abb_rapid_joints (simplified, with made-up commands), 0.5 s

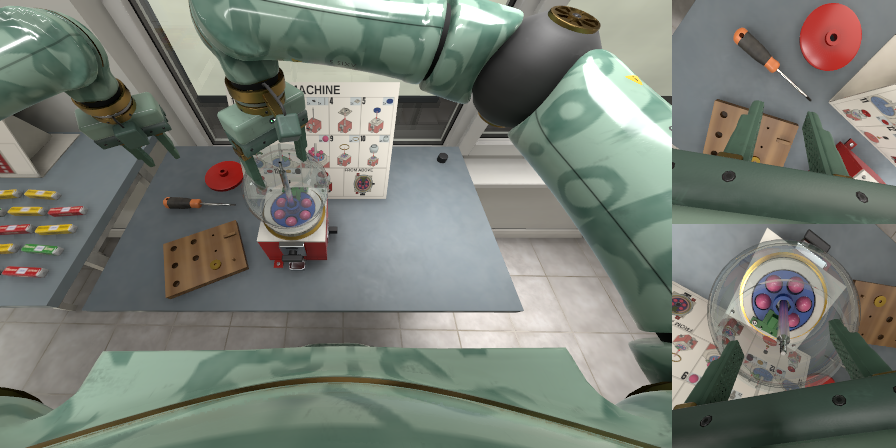R joints 104 -5 -85 80 132 -117 79, 447 96 263, 0 0 -100, -71 71 0, 84. L joints 92 63 -78 103 113 -112 -75, 524 367 220, 17 11 -98, 48 -88 -1, 40. Torso joints 278. Base. Head 0 60. Camera 158 0 556, 50 0 -86, -1 -100 0
T_ROB_R: MoveAbsJ [104.2,-4.6,-84.7,79.7,132.5,-117.4,79.1], v10, fine, tool0;
T_ROB_R: g_MoveTo 84.5;
T_ROB_L: MoveAbsJ [91.9,62.9,-78.3,103.4,112.8,-111.8,-75.3], v10, fine, tool0;
T_ROB_L: g_MoveTo 39.7;
Set_torso [277.7];
Set_base [0.0,0.0,0.0];
Set_head [-0.4,59.7];

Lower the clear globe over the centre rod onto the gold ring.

T_ROB_R: MoveAbsJ [103.1,-4.4,-85.0,79.1,131.7,-116.9,78.5], v20, fine, tool0;
T_ROB_R: g_MoveTo 88.3;
Set_base [0.2,-0.2,0.0];
